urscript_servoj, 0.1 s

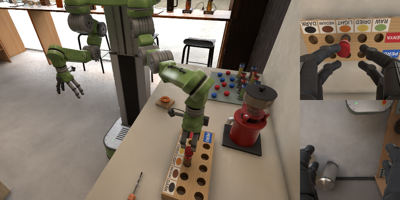R joints -1 -62 93 86 106 164 17, 339 -190 98, 0 0 -100, 0 100 0, 126, tips 18 -74 147, 18 74 147, -18 74 147, -18 -74 147. L joints 39 47 44 17 50 -136 9, 545 573 170, 0 2 -100, -100 6 0, 34, tips 18 25 147, 18 -25 147, -18 -25 147, -18 25 147. Torso joints 656. Base. Camera 1009 598 711, -74 -29 -61, -34 94 -3
servoj([-0.0257, -1.0778, 1.6293, 1.5080, 1.8471, 2.8590, 0.3020]) # right
rq_move(0) # right
set_thumb([0.018, -0.074, 0.147]) # right
set_index([0.018, 0.074, 0.147]) # right
set_middle([-0.018, 0.074, 0.147]) # right
set_ring([-0.018, -0.074, 0.147]) # right
servoj([0.6729, 0.8127, 0.7742, 0.2899, 0.8696, -2.3650, 0.1492]) # left
rq_move(187) # left
set_thumb([0.018, 0.025, 0.147]) # left
set_index([0.018, -0.025, 0.147]) # left
set_middle([-0.018, -0.025, 0.147]) # left
set_ring([-0.018, 0.025, 0.147]) # left
set_torso([0.656])
set_base([0.000, 0.000, 0.0000])

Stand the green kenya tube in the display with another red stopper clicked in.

servoj([-0.0264, -1.0804, 1.6304, 1.5089, 1.8525, 2.8539, 0.3081]) # right
servoj([0.7158, 0.6419, 0.9918, 0.3056, 0.9442, -2.4775, 0.1848]) # left
rq_move(188) # left
set_middle([-0.018, -0.025, 0.146]) # left
set_base([0.000, 0.000, -0.0001])
